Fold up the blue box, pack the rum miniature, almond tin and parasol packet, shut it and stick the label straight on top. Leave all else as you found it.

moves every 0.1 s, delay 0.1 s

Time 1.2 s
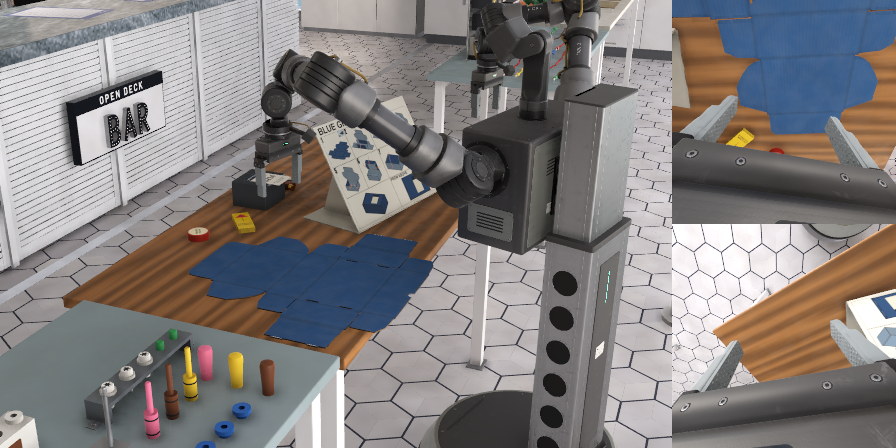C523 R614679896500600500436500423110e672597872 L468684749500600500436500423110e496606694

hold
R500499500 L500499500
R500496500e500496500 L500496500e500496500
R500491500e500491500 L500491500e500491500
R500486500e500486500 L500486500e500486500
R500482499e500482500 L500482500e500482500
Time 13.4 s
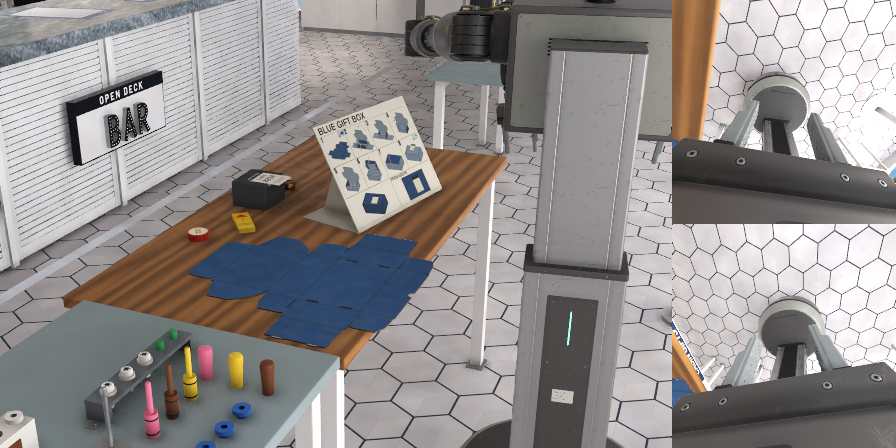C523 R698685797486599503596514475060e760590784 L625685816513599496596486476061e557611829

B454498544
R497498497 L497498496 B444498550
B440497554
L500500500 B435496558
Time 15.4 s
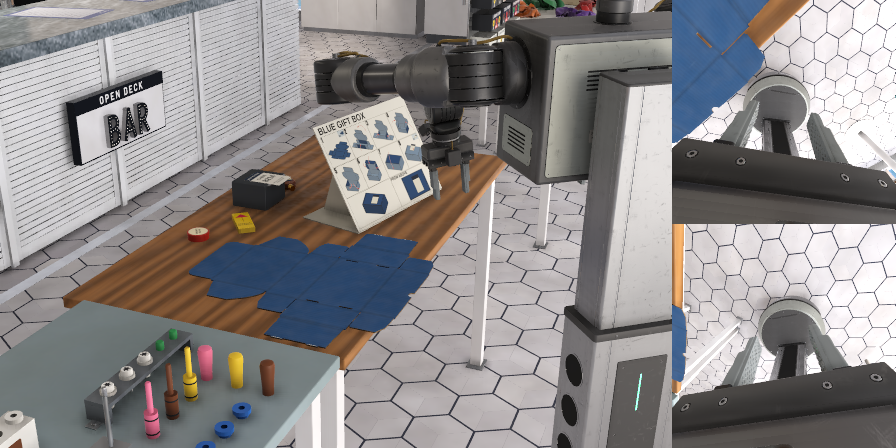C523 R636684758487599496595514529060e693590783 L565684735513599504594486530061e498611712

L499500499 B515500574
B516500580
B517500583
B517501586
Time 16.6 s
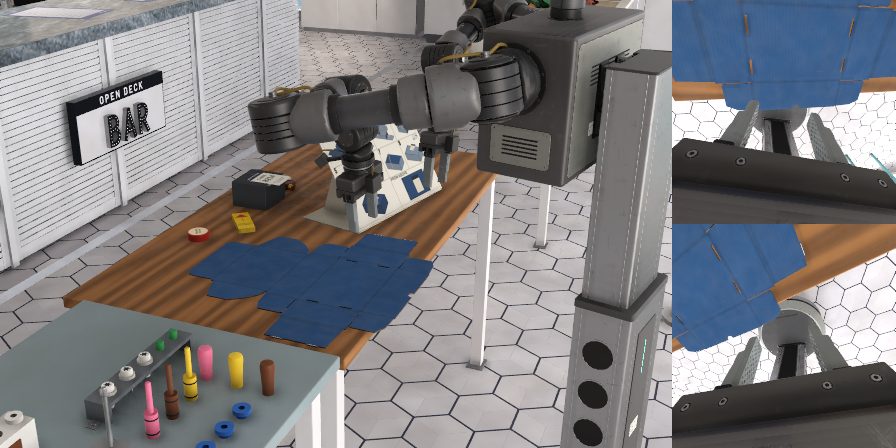C523 R555684753492599489555514582060e584590809 L514684691508599512555486582061e477611630

B511500551
B509500542
R501500501 L500500501 B507500534
B505500523
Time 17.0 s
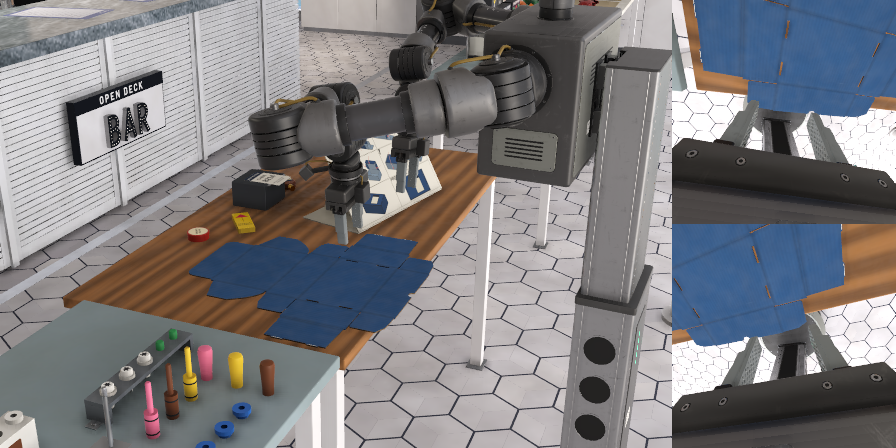C523 R540684745494599488543514589060e563590805 L508684677506599513543486589061e479611614

L501499501 B503500512
hold
L501499502
R501500501
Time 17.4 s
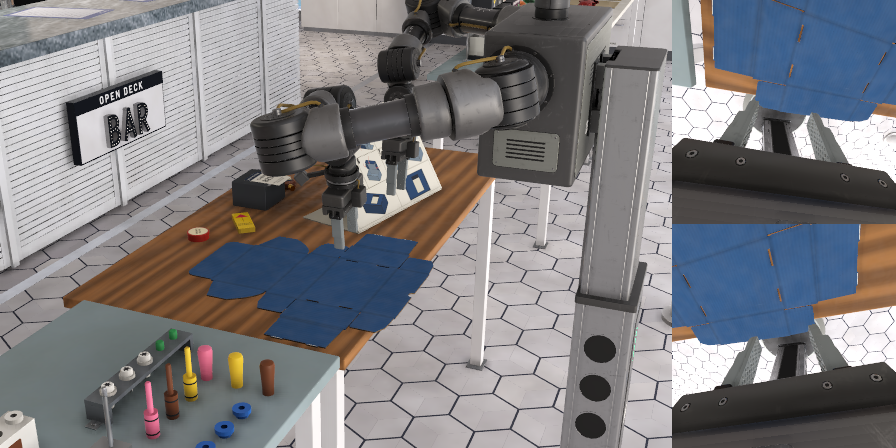C523 R537684743494599487540514591060e559590804 L507684674506599513540486591061e480611612

L500500500
hold
hold
hold
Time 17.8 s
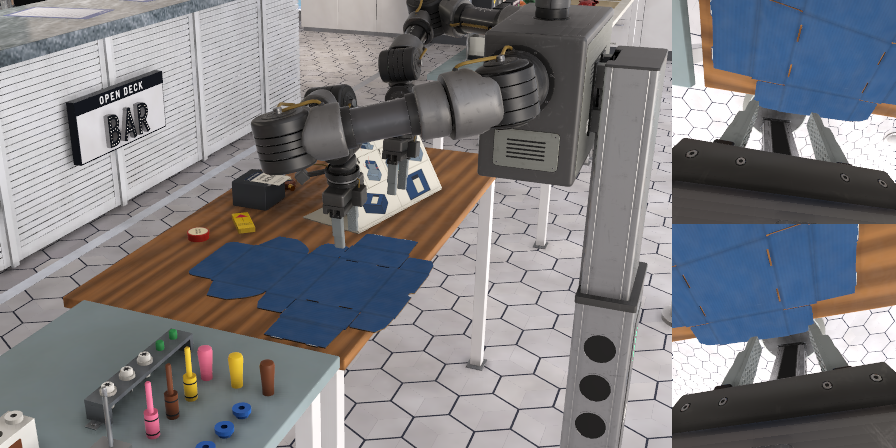C523 R537684744494599487540514591060e560590804 L507684675506599513540486591061e480611612

hold
R499514520 L486514488e500493483
R498528539 L470528475e500484467
R498536549 L461535468e503490461
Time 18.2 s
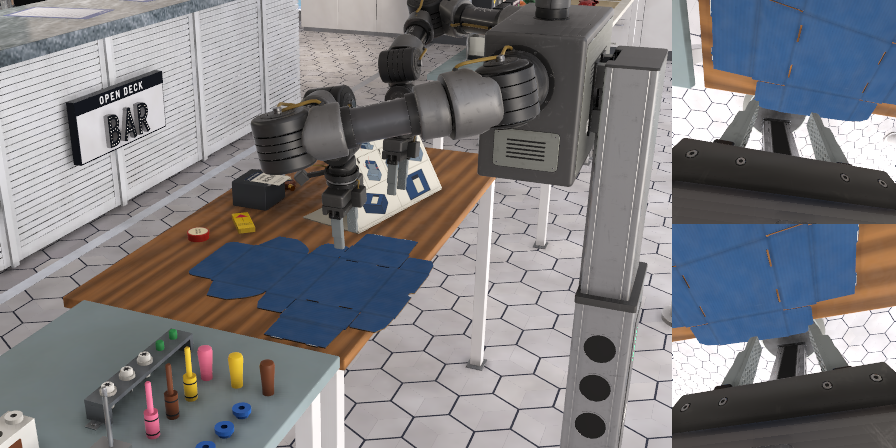C523 R537688749494599488540514591060e565593809 L503688672506599512540486591061e479608606

R498535549 L461534468e506502465
R498534548 L463535468e509513467
R499535546 L465536469e510518472
R499541534 L474541477e510525484
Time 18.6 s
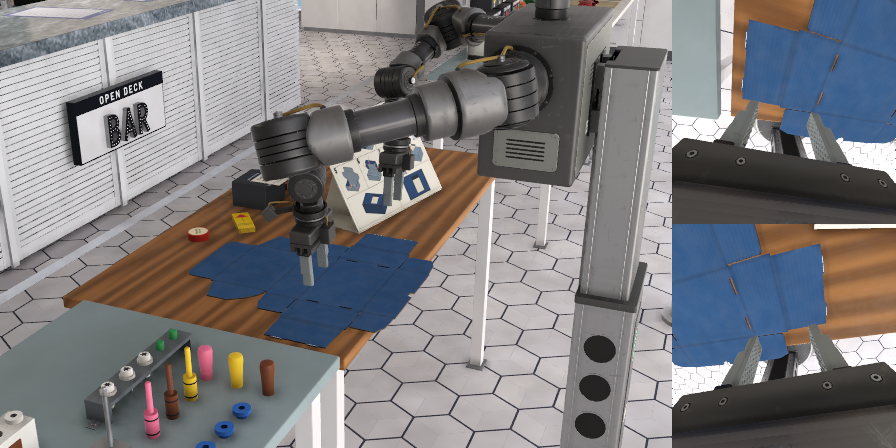C523 R536703769495599487540514590060e576602816 L487703659506599513540486591061e483612593

R500545521 L484544486e508526495
R499531510 L492531494
hold
L501501500
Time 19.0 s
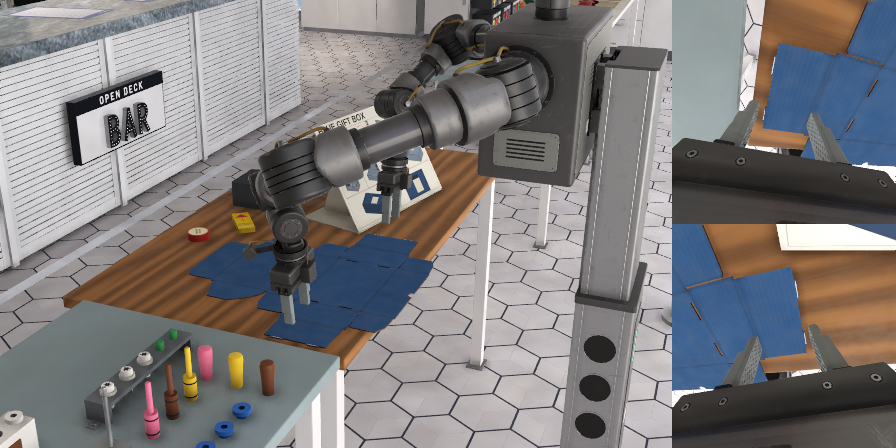C523 R536717777495599487540514590060e577609816 L480717653506599513540486591061e485619591

hold
hold
hold
R499500499 L500500500500501500500
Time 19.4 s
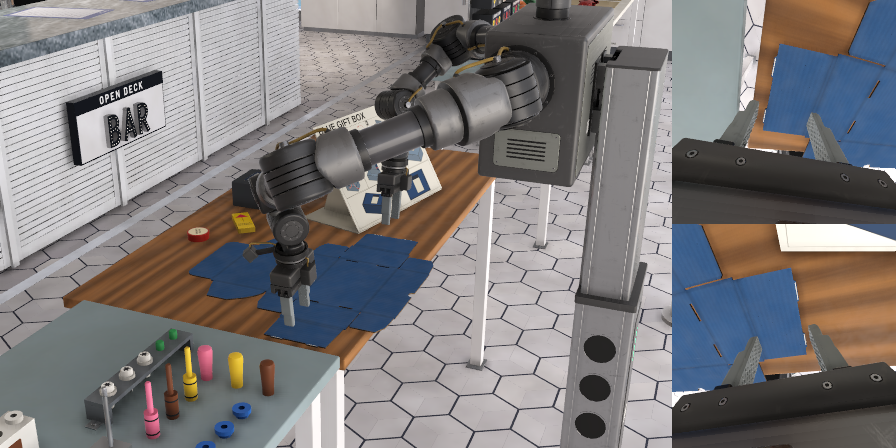C523 R536717777494599487540514591060e577609816 L481717653506599513540486591061e485619591

L500499500
hold
hold
hold
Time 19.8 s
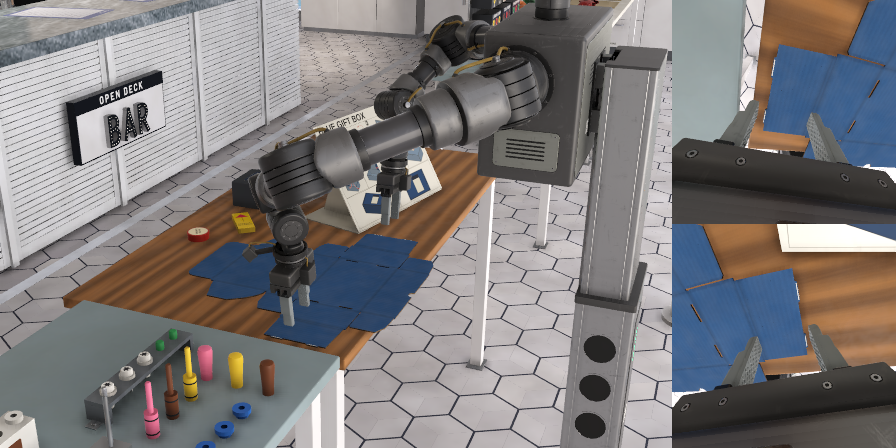C523 R536717777494599487540514590060e577609816 L481717653506599513541486590061e485619591

hold
R499518499502500499500 L501518504497499501500
R498534498505500498500 L502534506495499502500
R498533497504500498500 L502533506496500502500
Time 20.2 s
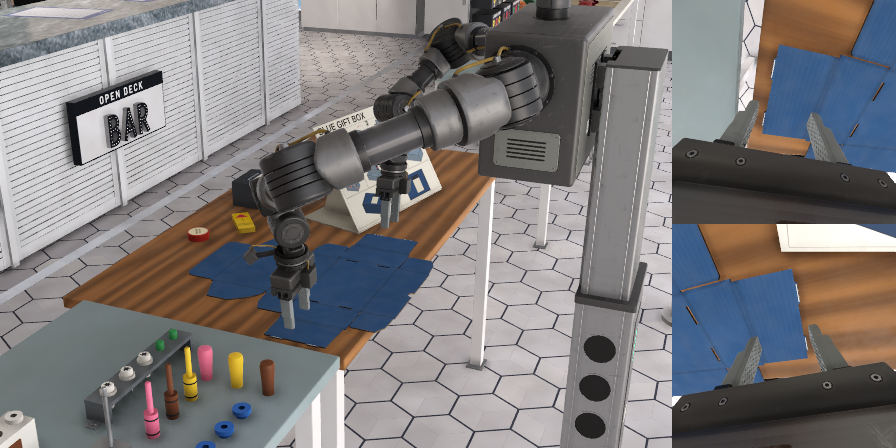C523 R536724776496599490540510591060e574614813 L481724654504599509540490591061e485623596

R497520498 L500520504
R499510498 L501511502
R501506497 L502507501
R499503495 L503503504
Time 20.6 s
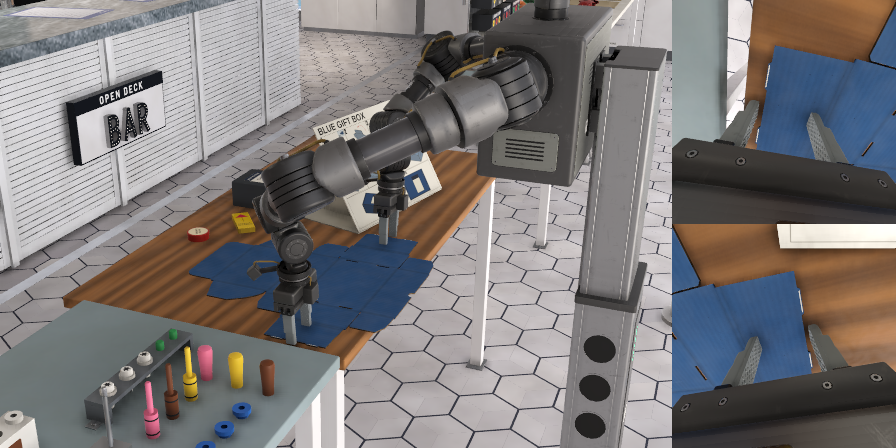C523 R535730775496600492541509591060e572618810 L482730656503600508540491591061e486627599

R497501493 L503501507
R496500494 L502501506
L501501504501500500497
hold
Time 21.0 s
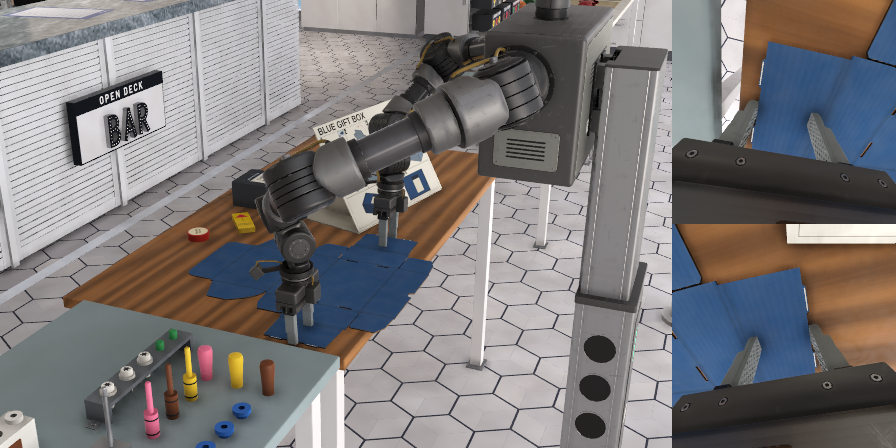C523 R534730774497600493541508591061e571619809 L482730657503600507540493591063e486628601

hold
L501500504502500499500
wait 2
R499498498 L501498504
R499496498497500501500 L500496503503500499500
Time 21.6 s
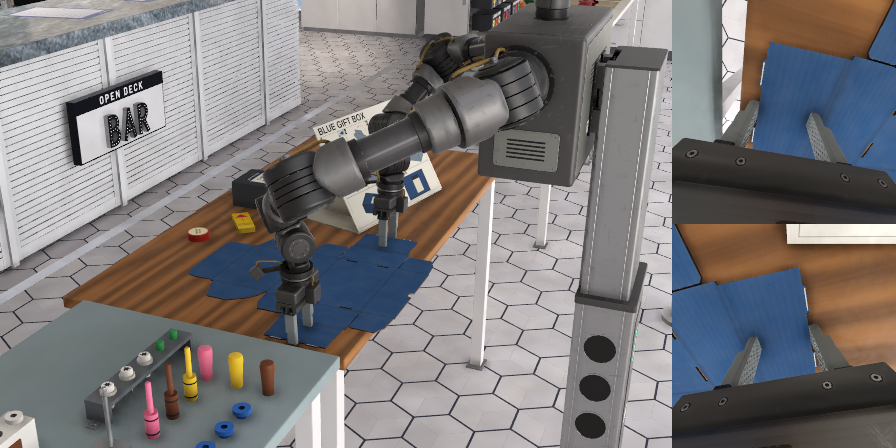C523 R534730774497600493541508591061e571619809 L482730657503600507540493591061e486628601

R498493497496500502500 L500493503504500498500
R500492496496500502500 L503492502505500498500
R509492492 L513492498
R517493489497500501500 L521493495503500499500
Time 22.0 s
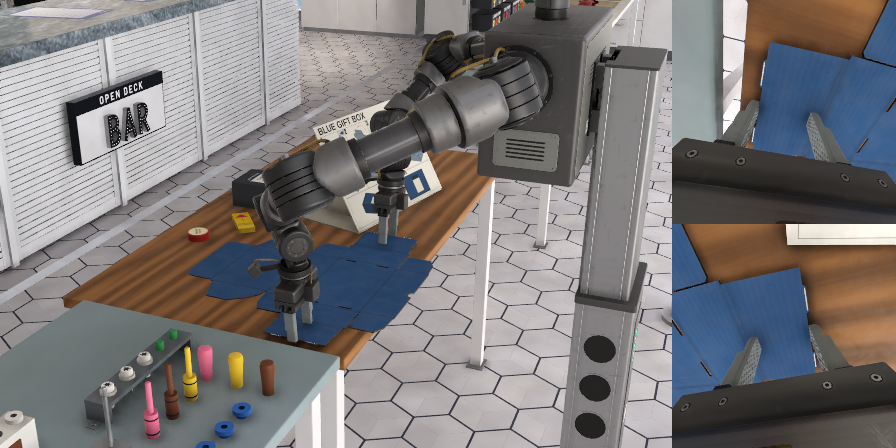C523 R535728774495599490541511591061e574617811 L483728656505599511540488591060e486626596

R513489489497500501500 L518489498503500498500
R504485491496500502500e505490506 L510484503504500498500
R497481491 L505481509503500499500
R495480489 L504481512
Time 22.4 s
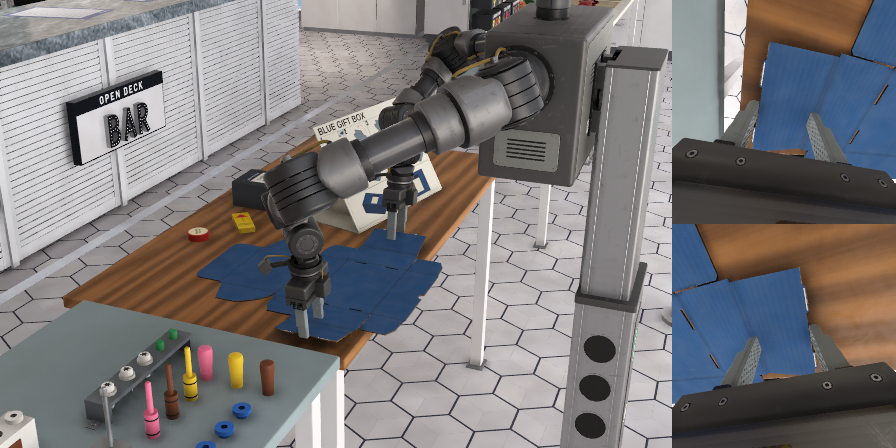C523 R539723771494599487540515590061e576614814 L488723655506599513540486591060e486624592

R493480486 L505480515
R492482484 L507481517
R491484481 L508484519e494491512
R493487483 L507487516
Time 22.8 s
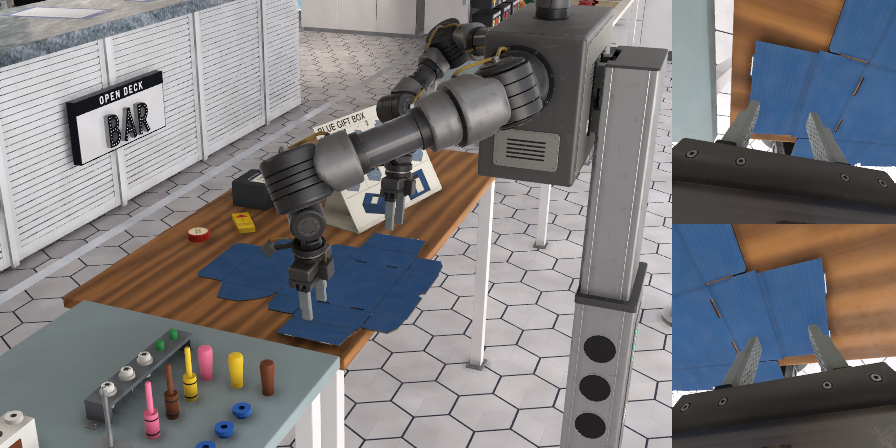C523 R537715765493599486540515590060e573610813 L491715661506599514540485590059e484621596

R493488483 L507488517
R494491486 L507491514
R500500501 L500499499
R508508517 L492508483
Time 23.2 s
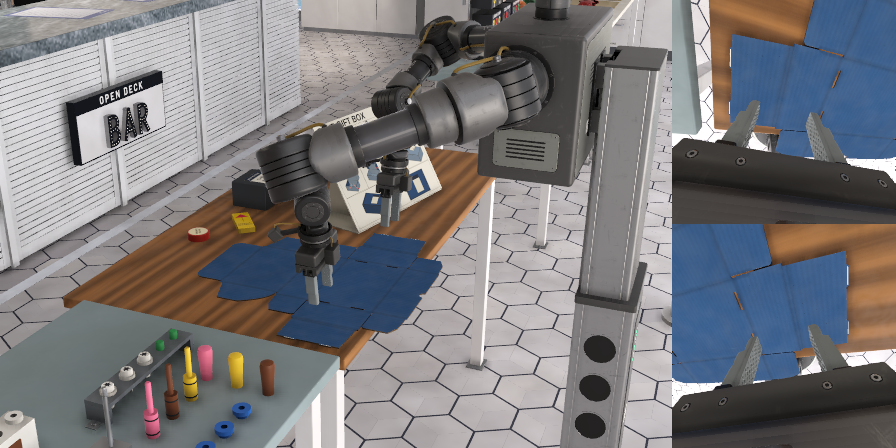C523 R534711759493599485540516590060e570609811 L493711667506599514540484590059e483619600

R513517526 L489518473
R512521527 L489521473
R511517525 L490516475
R509505521 L491505479
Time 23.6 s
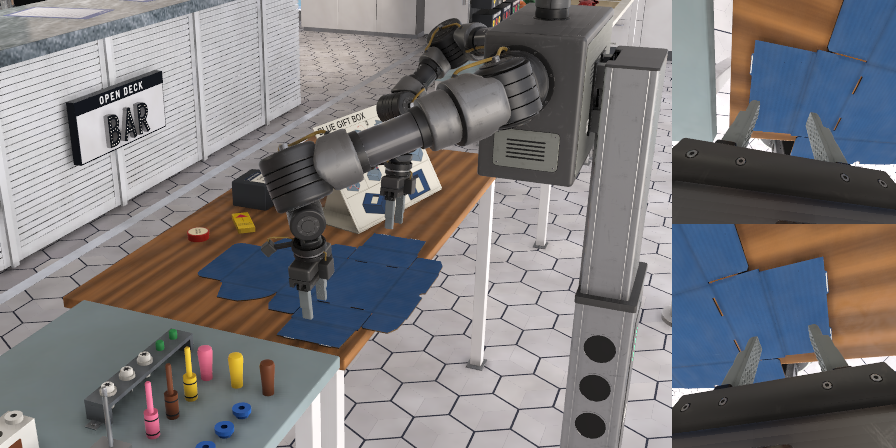C523 R539718769493599485540516590060e578612816 L489718656506599514540484590059e486622591

R505484511e507485507 L496485489
R502466497 L503466501
R503462483499500500500 L514462509501500500500
R508469474498500500500 L524469512502500499500
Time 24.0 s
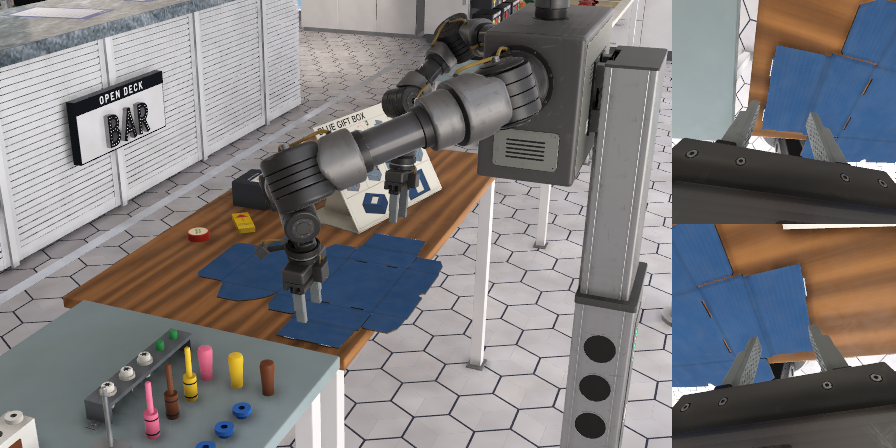C523 R541710772493599485540516590060e580605818 L488710653506599515540484590059e485616587

R512477466497499501500 L533477514503500498500
R514482464497500502500 L536482515503500498500
R510490475498500501500 L525490510
L509496503501500499500
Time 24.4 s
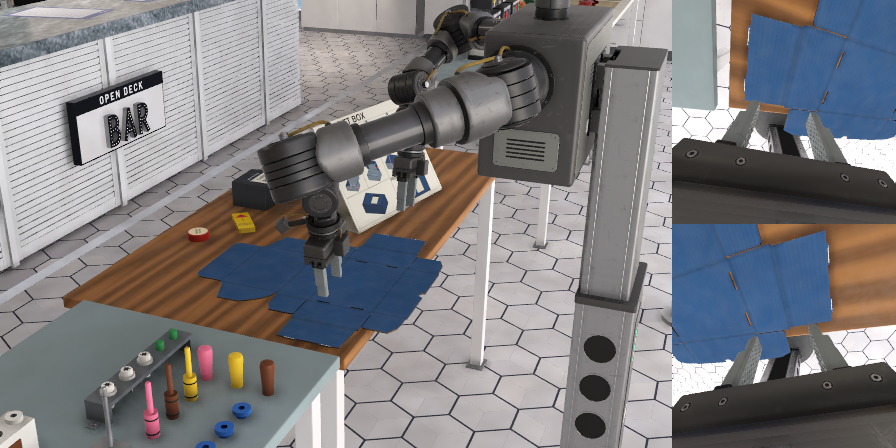C523 R545701758491598482540520589060e579603818 L501701659508598519540480590059e484615589

R500500499
hold
R499502504 L497503499
R495514523502500499500 L483514491497500501500e500500499
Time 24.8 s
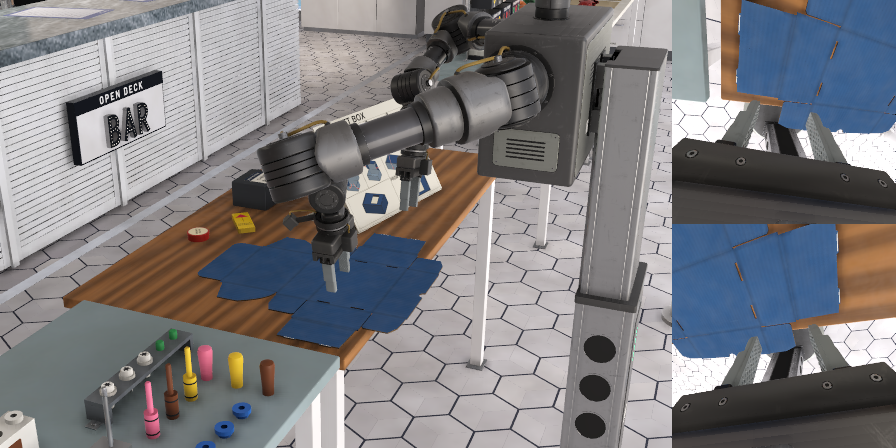C523 R546700758492598481540520590060e579603818 L502701659509598519539479589059e484615589

R491527543504499498500 L467527484495500502500
R489538546504499498500e506514501 L464538485495499502500
R489541537503500498500e500517497 L471541489497499502500
R493529521502500499500e497513496 L483528494498500501500
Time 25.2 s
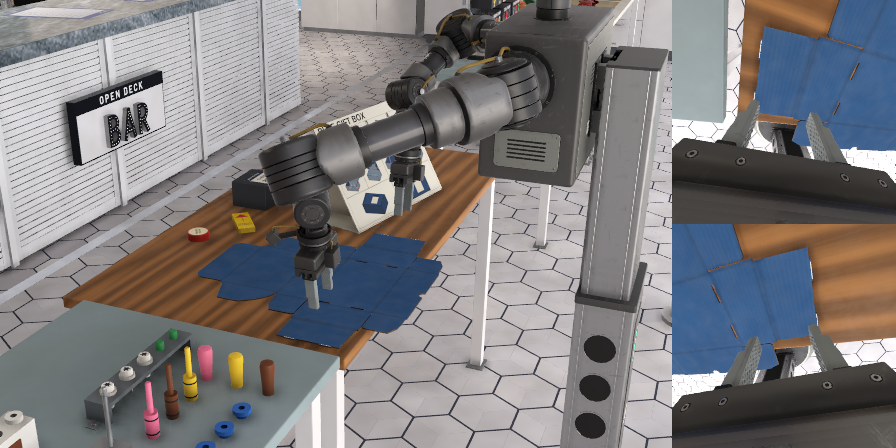C523 R542713773494599486539515591060e581608818 L490713654507599513539485591059e485619589

hold
hold
hold
L500500500
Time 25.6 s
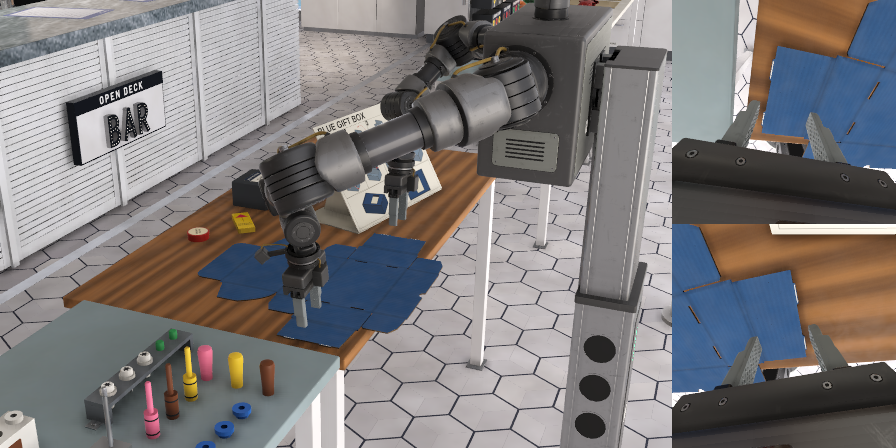C523 R541717777495599487539514591060e580610817 L487717653506599512539486591059e486620590

hold
R499510498501500499500 L500510501499500501500
R498526496504500498500 L502526503497500502500
R499532495505500498500 L503533504496500502500
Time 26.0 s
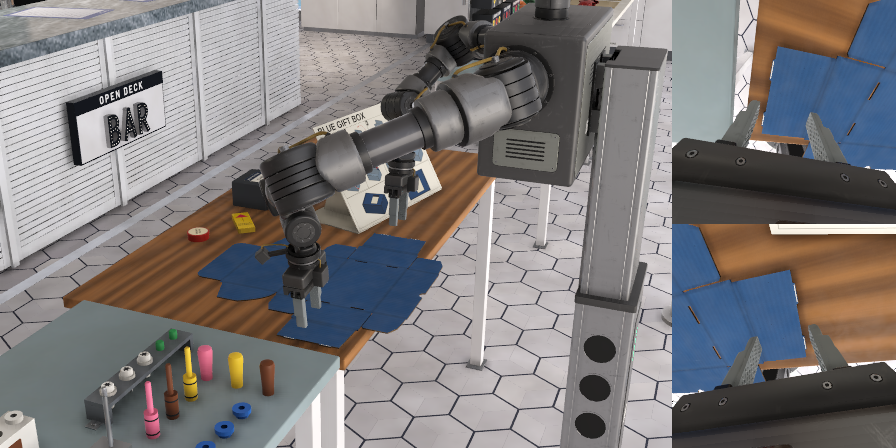C523 R541720776496599488539513591060e578613815 L487720653505599511539488591059e486623592

R498525496 L502525504
R498515498 L501515502
R500509498 L501510501
R499505496 L503506503
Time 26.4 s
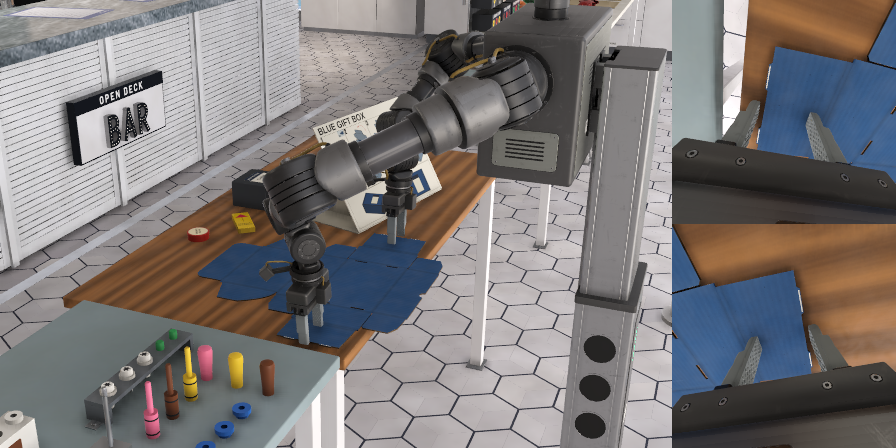C523 R540730775497600492540509591060e575618812 L488730654504600508539491591059e487628596

R498503493 L504504507500500500500
R497503491 L504504508
hold
hold
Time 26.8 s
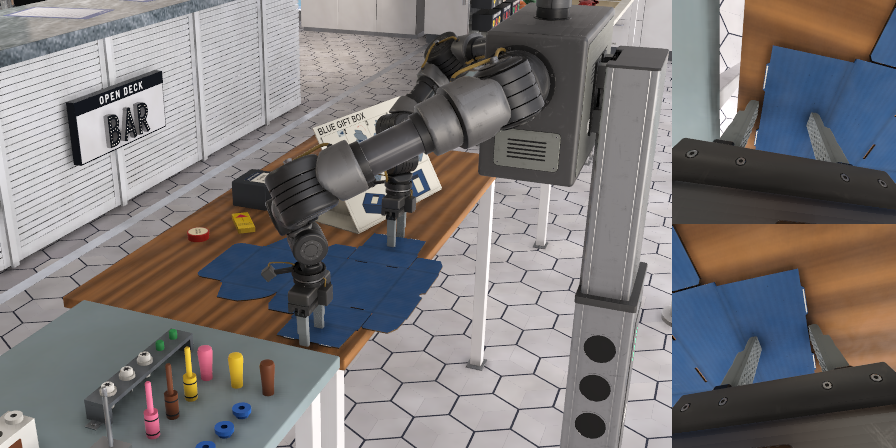C523 R539730774497600494540507592061e573619810 L488730655502600506540494592061e486629599

hold
R498501495 L504502507
R498500494 L504501507
L503501506
